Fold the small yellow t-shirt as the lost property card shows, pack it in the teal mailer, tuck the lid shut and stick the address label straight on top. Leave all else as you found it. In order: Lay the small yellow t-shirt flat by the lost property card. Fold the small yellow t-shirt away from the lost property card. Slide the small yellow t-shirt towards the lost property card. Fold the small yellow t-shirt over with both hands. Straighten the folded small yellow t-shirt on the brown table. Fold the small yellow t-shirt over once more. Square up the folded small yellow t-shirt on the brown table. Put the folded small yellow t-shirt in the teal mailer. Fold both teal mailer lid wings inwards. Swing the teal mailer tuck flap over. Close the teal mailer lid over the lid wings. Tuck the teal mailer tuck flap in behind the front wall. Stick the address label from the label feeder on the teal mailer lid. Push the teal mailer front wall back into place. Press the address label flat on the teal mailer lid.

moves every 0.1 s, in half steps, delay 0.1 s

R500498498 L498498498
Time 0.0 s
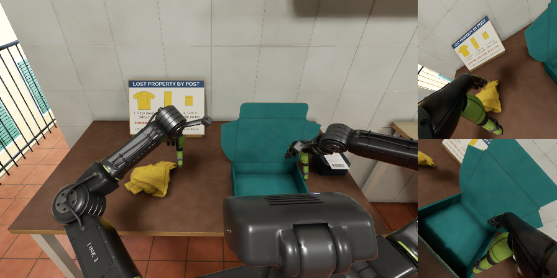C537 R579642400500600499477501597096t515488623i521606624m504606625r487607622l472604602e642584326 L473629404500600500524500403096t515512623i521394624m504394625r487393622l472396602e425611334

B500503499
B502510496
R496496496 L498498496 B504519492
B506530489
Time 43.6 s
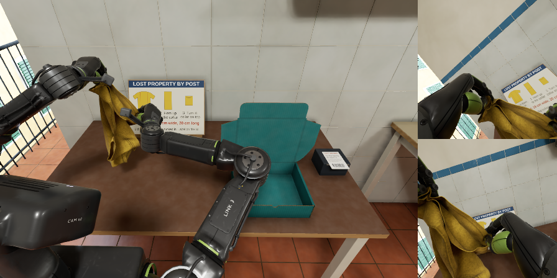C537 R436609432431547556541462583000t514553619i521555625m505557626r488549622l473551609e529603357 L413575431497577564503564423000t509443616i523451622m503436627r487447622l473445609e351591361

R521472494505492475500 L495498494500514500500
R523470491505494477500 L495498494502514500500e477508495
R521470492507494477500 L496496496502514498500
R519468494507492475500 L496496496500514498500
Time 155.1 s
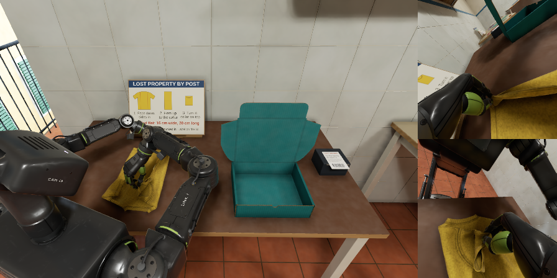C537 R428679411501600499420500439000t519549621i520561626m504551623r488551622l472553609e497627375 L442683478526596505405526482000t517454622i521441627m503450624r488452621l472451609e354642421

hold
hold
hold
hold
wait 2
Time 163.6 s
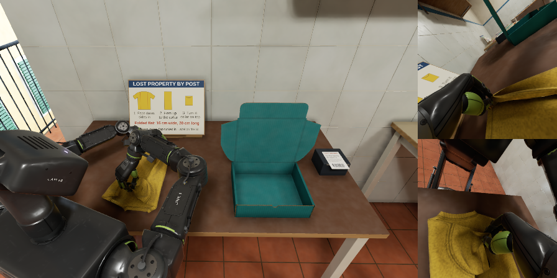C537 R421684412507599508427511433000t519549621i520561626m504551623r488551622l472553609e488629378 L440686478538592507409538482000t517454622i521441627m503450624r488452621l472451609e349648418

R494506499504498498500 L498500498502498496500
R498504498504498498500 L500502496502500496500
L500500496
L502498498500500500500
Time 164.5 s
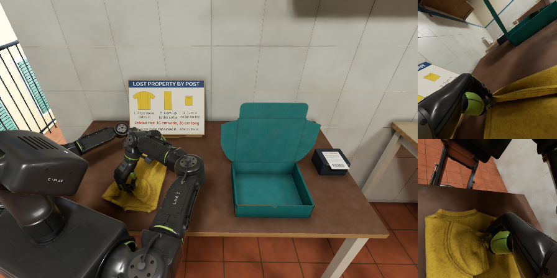C537 R420685412510599510428514432000t519549621i520561626m504551623r488551622l472553609e486629379 L440687478540591508411541482000t517454622i521441627m503450624r488452621l472451609e348650418

R493498493498500502500t498503498i500488496m500502501r500505500l500505500 L496494498499500508500t499493497i499512496m501498500r500493500l500494500
R493498491t495487503i499498499m500509503r500509500l501506500 L496494498499500510500t497509502i499501498m501492501r500489501l499489500
R493498491498500502500t495484504i495500499m500510503l501506500 L496494498499500510500t496512502i497499498m500491501r500491500l500490500
R495498491496500502500t495480504i497501499m500513503r500507500l500507500 L494494499497500510500t497513502i499498498m500491501r500493500
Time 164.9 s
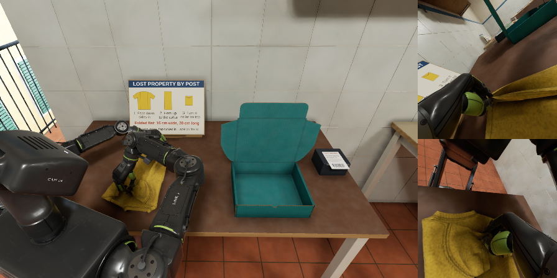C537 R418685411509599509428512432000t518544622i522559626m504554624r488557622l473558609e486629379 L439686478535593508408536482000t516458623i521443626m504445625r488444622l472443609e348648418

R493498489t498488502i499503500m500507501 L494494497497500510500t499510501i500495500r500495500l500494500
R493498489498500502500t500494500i500504500m500505500r500505500l500506500 L494492499499500510500t500506500i500495500m500495500r500494500l500494500
R493498489498500504500t501499500m500501500r500503500l500504500 L492494497499502510500t500502500
R495496491t501499500i501504500m500502500r500504500l500504500 L492494499499500510500t500502500i500496500m500497500r500496500l500496500
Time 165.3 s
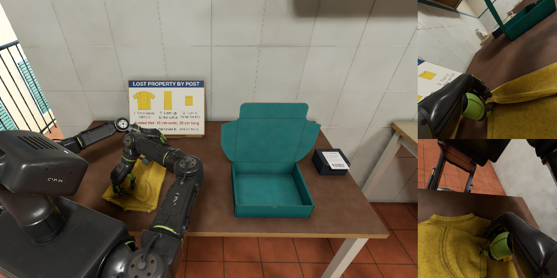C537 R417685410507599507428510431019t514529625i520562625m504564625r488562622l472564609e485630379 L437686478529596506406529481017t515470625i521438625m504438625r488438622l472436609e349645419

R497496490498500502500t500499500 L494496499499500508500
R497496490498500502500t500498500i500503500m500502500r500502500l500502500 L494494497499500508500t500502500i500497501m500498500r500498500l500498500e504486504
R497498492t500499500 L494496497499500506500e505484506
R499498494l500501500 L496494496498500504500i500499500r500499500l500499500e504492504
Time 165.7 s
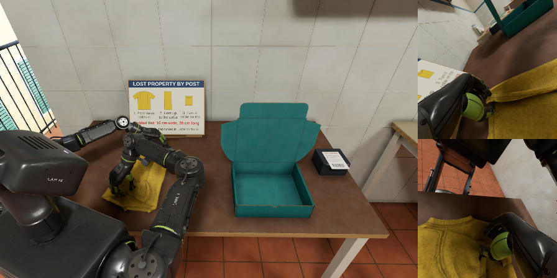C537 R416685408505600505428508431022t515528625i521565625m504566625r488566622l472568609e486631379 L435685478522597505404523481022t515472625i521434625m504435625r488434622l472432609e350642420

R499498494498500500500 Le504500502
hold
L502498498
hold
R502496498500502500500t500499500m500501500r500501500l500501500 L500496498t500501500m500499500l500499500
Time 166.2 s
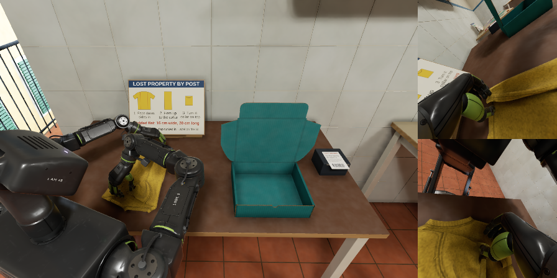C537 R415685407505600504428507431024t515527625i521566625m504566625r488567622l472569609e486631379 L435685478521598504404521481024t515472625i521434625m504434625r487433622l472431609e350641420

R502484498498506504500 L496484498500500504500
R500472498497512506500i500501500 L492474501499500508500i500499500r500499500
R502466496497518506500 L490470501499500510500
R502468496497522506500 L486472502499500510500
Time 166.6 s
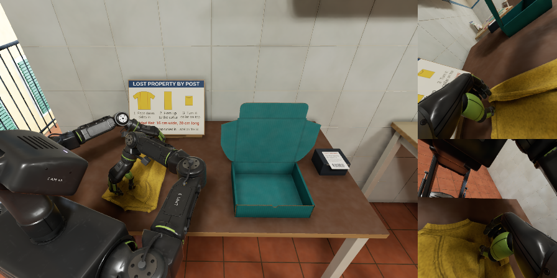C537 R415682407503600503424504435025t515527625i521567625m504567625r488567622l472569609e487631378 L433682478518598504404518481025t515473625i521433625m504433625r487433622l472431609e350639420

R502472496497528506500e527486493 L482476500499502508500e504490504
R502476496498530504500 L480480500499502506500e500486502
R504480496500532500500 L480486500499502506500e498484500
R504482496500532500500 L480484500500502504500t500501500l500499500
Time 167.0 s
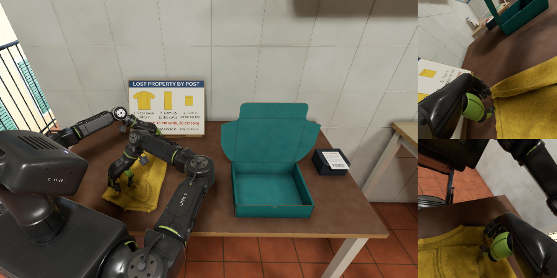C537 R415676407500600500412500453026t515527625i521567625m504567625r488567622l472569609e494628377 L429677479512599502402512482025t515473625i521433625m504433625r487432622l472431609e350636421

R504484496500532500500 L480488500500502504500
R504482498500532500500 L482486500498502504500
R504484496500532500500 L482488500499502506500
R506486495500532502500 L482490500500502504500m500499500r500499500
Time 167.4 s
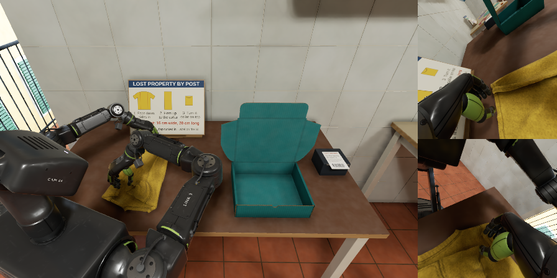C537 R416673407500600500403500476026t515527625i521567625m504567625r488567622l472569609e500624374 L424675480508600501402508483026t514474625i521433625m504433625r487432622l472430609e349633420

R506486495500532502500 L482492498500502504500
R506488497500532500500e521472486 L482492498498504504500
R508490497500530500500e517468486 L482492498499504506500
R510492497500530500500 L482492498i500499500
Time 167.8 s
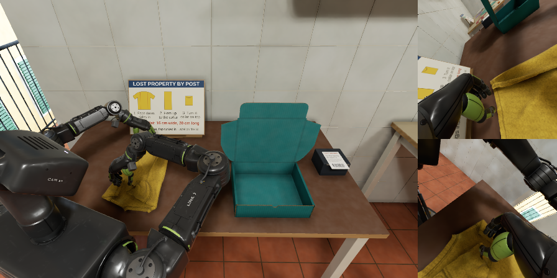C537 R417671406500600500400500500026t515527625i521567625m504567625r488567622l472569609e505619371 L420674480505600501401505485027t514474625i521433625m504432625r487431622l472430609e348632420

R510494497500532500500 L479494496500502504500
R510494497500532502500 L481494496500502504500
R508494497500528502500 L483494496500502504500
R510496497500524500500 L487496495498502504500
